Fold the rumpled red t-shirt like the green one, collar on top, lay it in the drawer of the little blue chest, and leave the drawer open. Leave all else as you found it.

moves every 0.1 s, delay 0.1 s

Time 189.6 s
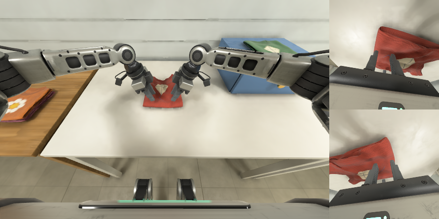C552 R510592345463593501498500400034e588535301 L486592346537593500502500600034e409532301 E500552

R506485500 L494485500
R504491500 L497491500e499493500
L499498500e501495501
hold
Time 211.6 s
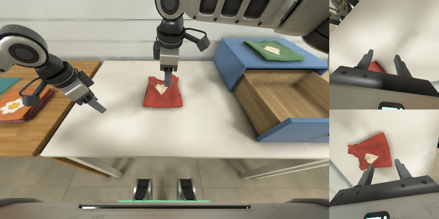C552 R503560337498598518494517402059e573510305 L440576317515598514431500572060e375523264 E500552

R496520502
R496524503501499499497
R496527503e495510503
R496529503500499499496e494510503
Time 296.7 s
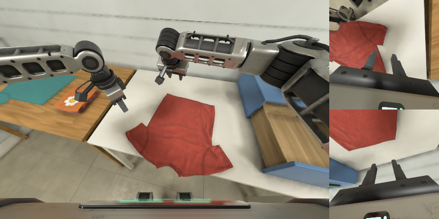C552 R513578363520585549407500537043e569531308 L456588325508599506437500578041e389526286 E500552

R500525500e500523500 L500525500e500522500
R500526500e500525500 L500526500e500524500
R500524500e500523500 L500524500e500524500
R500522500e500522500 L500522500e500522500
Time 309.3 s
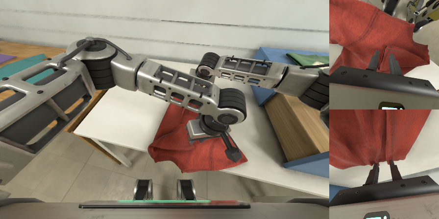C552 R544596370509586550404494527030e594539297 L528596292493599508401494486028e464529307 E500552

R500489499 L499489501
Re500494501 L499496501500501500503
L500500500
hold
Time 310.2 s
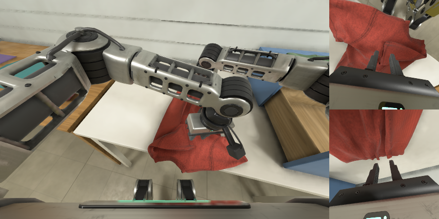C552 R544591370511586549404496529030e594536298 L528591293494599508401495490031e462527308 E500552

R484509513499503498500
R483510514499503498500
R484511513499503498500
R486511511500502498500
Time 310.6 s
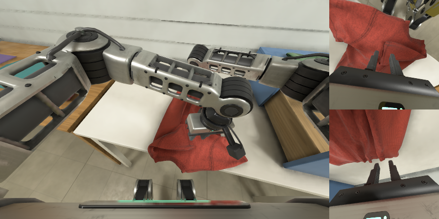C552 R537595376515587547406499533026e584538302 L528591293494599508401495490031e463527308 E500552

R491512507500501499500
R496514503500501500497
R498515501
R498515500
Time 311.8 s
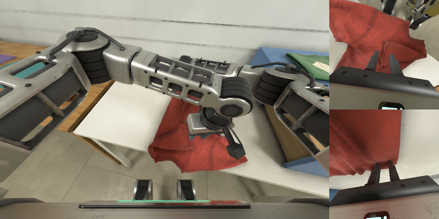C552 R529606380517587547406500535023e571544305 L528591293494599508401495490031e462527308 E500552

R492501503
R493499502500499500503
R497492500e500492502
R501483498
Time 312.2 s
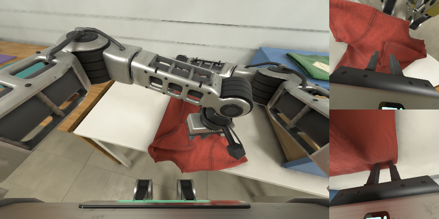C552 R525605381517587547406500534026e567544306 L528591293494599508401495490031e462527308 E500552

R504476497
R504473496500501500504
R503475496
R503480497500500500500
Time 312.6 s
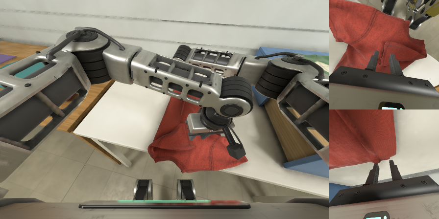C552 R527595379518587547406500535030e571539307 L528591293494599508401495490031e462527308 E500552

R502489499
R501496500
hold
hold
R506499497500499500500 L492498504
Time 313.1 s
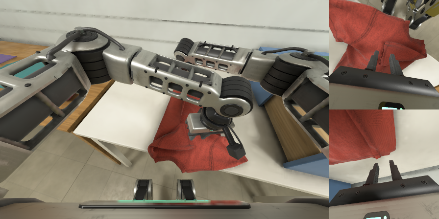C552 R527591379517587547406500534030e573537307 L528591293494599508401495490031e462527308 E500552

R513497493499497500503 L484496509501500499500
R519495490498496500500 L478494513502500499500
R523494489498496501500 L474492515502500499503
R526494487498496501500e531493489 L471491517503500500500e468490504
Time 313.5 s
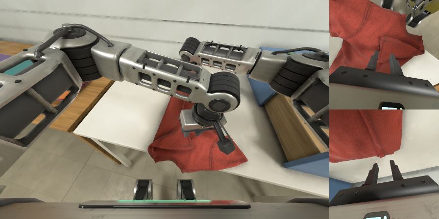C552 R532589376516587546405500531033e579536305 L522589296495599510401496490031e456526309 E500552

R528494486498495500500 L468491518503500500500e466489501
R529493485497494500500 L466491519503500499500e462490499
R529493484497494501500 L466491521503500499500
R528493483497494501500 L467491521503500499500
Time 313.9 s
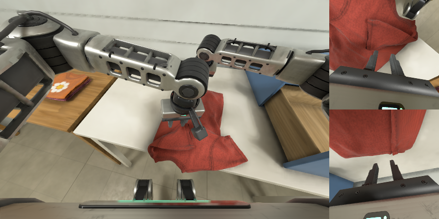C552 R544587370511589545403501524033e593533299 L508585304496599514401498490034e440521310 E500552

R527494484497494500503 L468492521503500500503
R524495485497493500500 L471493521504500500500
R521497484497493501500 L474494521504500499500
R515498482496493500500 L480496522504500500500
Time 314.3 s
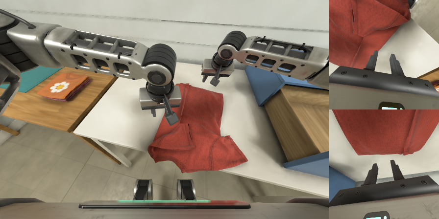C552 R556584363506591542401500514036e605532290 L495582313497598519401499490034e424519307 E500552

R509499480496492500500 L485498525504500501500
R506500478496491500500 L489499528505500501500
R506501476495490499503 L490499530506500501500
R504501475495490499500 L490499531506500501500e496497498
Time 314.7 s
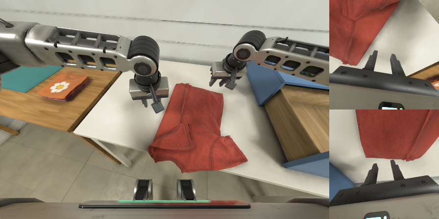C552 R561583354501593537400500502036e612532283 L487580324497597525401500490037e417519304 E500552

R503500474495490500500 L491499532506500500500e497496498
R503500474494490500500 L492498532506500500503
R503500475494489499500 L494499532506500501500
R501500475495489499500 L496499531506500501500
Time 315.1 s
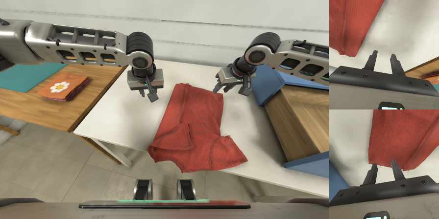C552 R562583343496595530401501486039e616531277 L483580338497594534401500490041e415518304 E500552

R499501476496490500500e507496489 L499499529506500501500
R494501478496490499500 L507500528505500500500
R489502481496490498500 L515502527505500500500
R484503481496490498500 L521503527505500501500
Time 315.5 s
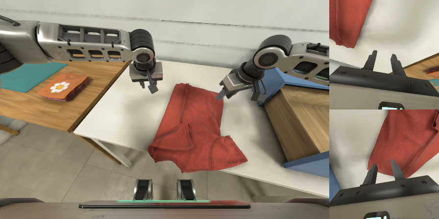C552 R561583333493597523405500470039e619530272 L484580351496591541401500490040e418519305 E500552

R481503481496490498500 L525502527505500501500
R479503481496489498500 L528503526505500500500
R478504482496489498503 L528503526505500500500e534503506
R478504483496490498500 L528503525504500500500
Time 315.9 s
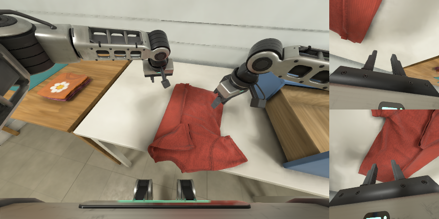C552 R553585324493598516410501455039e617530276 L494581363495588548401500490040e431522309 E500552

R479503484496490499500 L528503524504500500500
R480503485497491499500 L527504522504501500500
R482503487497492499500 L525503520504501500503
R484503489498493499500 L521502516503500500500
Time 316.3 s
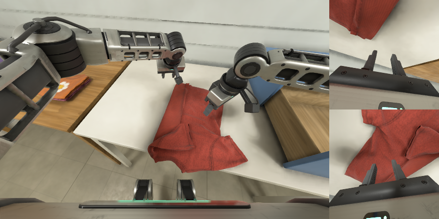C552 R544586317494599510418501443042e613531281 L506583373494585552401500490040e447525310 E500552

R488502491498494499500e492498509 L516502512503500500500
R494501495 L509500507
R498500499 L502500503
hold
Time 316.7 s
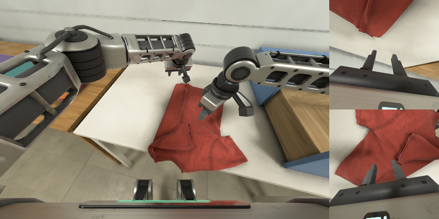C552 R539587314495600507423500436042e610531285 L513583378494583556400500490043e456527309 E500552

hold
hold
R500500500
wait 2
B500500496
B500500485
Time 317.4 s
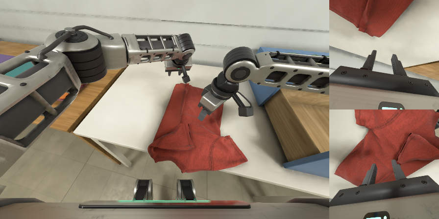C552 R539587314494600507423500436042e610531285 L513583379495583556400500490043e456527309 E500552

B500500469
R501500500 L502500500 B500500454
L503500499 B500500443
R501500500 L502500499 B500500435
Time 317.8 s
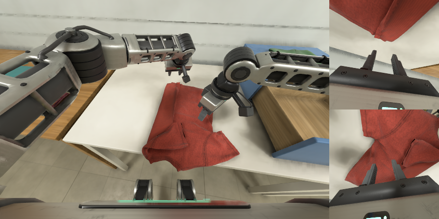C552 R539587314494600507423500436042e609531287 L513583379495583556400500490043e454527308 E500552

B500500431
B500500432
R500500499 B500500437
B500500446
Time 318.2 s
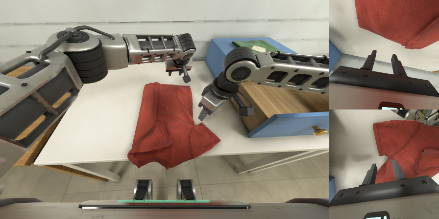C552 R539587314494600507423500436042e608531287 L513583378495583556400500490043e455527308 E500552

B500500459
B500500474
R499500501 L498500501 B500500489
hold
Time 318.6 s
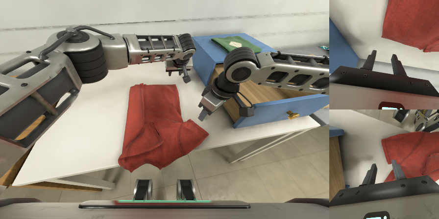C552 R539587313494600507423500436042e610531285 L513583379494583556400500490043e456527309 E500552

hold
hold
R500500500
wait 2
R500505500 L502506500500499500500
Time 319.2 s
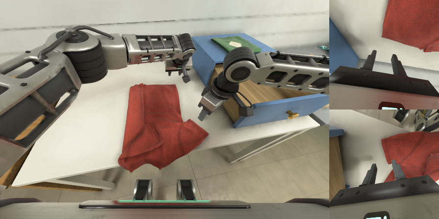C552 R539587314494600507423500436042e610531285 L513583379495583556400500490043e456527309 E500552

R500511500500499500500 L503512500500498500500
R499516499 L505518499499498500500
R499518499500498500500 L506520500499497500497
R499519499 L506522500499497500500
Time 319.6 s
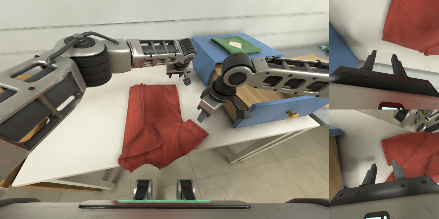C552 R539591313494600507424500435042e610533285 L514588379493583555401500488043e459530308 E500552

R500520499500498500500 L506522500500497500500
R500519500 L505521499500498500500
R499517500500499500500 L504519499500498500500
R499513500 L502515500
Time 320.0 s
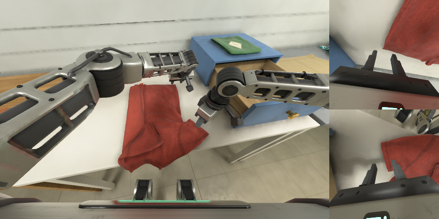C552 R539600313494600506425500433042e609537285 L517598378491584554401500484040e465536306 E500552

R500510500 L501512500
R500509500 L500510500
R500508500 L500509500
R500507500 L500507500
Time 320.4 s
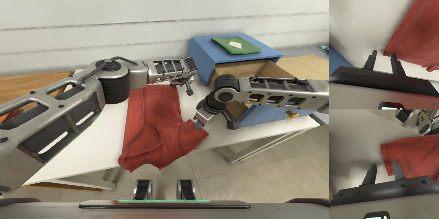C552 R538605313494600506426500433042e609539285 L517603378490584554402500483040e468540305 E500552

R500505500 L500506500
R500503500
hold
L500500500
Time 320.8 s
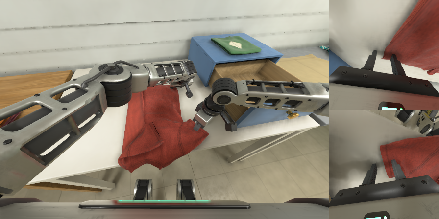C552 R538607313494600506426500433042e608540285 L517606378490584554402500483040e469542304 E500552

hold
R500500500500500500491 L500500500499500500493
R499500499 L499500500
R498500498500500500486 L497501499500500500493
R498501497 L496501499
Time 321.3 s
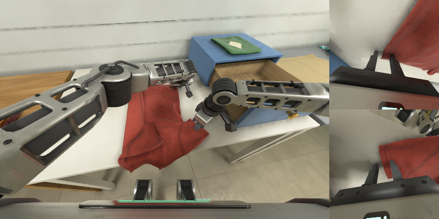C552 R538607313494600506426500433027e608540285 L517606378490584553402500483026e469542304 E500552

R498501498500500500493 L496500500500500500494
R497501498 L497500500
R497500498500500500494 L497501499500500500493
R497500497 L497501499
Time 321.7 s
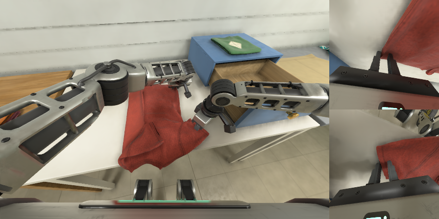C552 R537607312494600506426500433014e608541286 L516606378490584554402500483013e467541305 E500552

R497501497500500500495 L496500500500500500495
R498501497 L496500500
R498500498500500500495 L497501499500500500495e497496502
R498500498 L497501499
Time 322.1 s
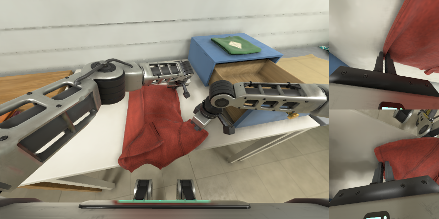C552 R536607311494600507426500433002e607541286 L514606378490584554402500483003e464541306 E500552

R498501498 L497500500
R498501499
L499501500
hold
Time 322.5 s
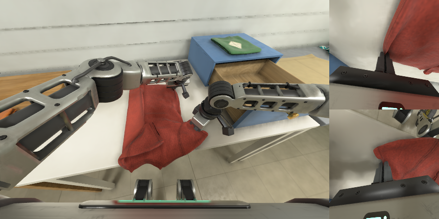C552 R535607310494600507426500433002e607541286 L513606378490584554402500483003e463540306 E500552

hold
hold
R500493500500502500500 L500496500499501499500
R499485500501505500500 L500492500
R498481500501507499500e499489504 L499489500499501499500
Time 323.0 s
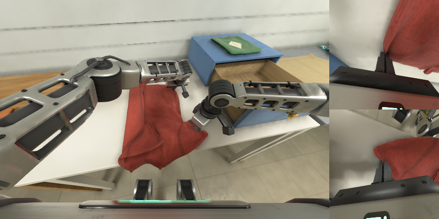C552 R535605310494600507424500435002e607541286 L513605378491584553401500483003e462540306 E500552

R497481500501508499500 L498489500500501498500
R495480500501508499500 L497488501500502498500
R492479500501509499500 L496487500499502498500
R489479499501509499500 L495486499499502498500
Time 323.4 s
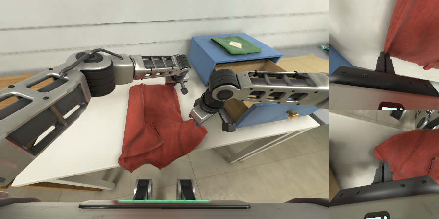C552 R533597310497600509417502444002e606537288 L512600378494585553401503486003e458537308 E500552

R487480499501510498500 L493486500499502498500
R484481499501511498500 L491486499498502498500
R482482499501511499500 L489486499498502497500
R479483498501512499500 L487487499499502497500
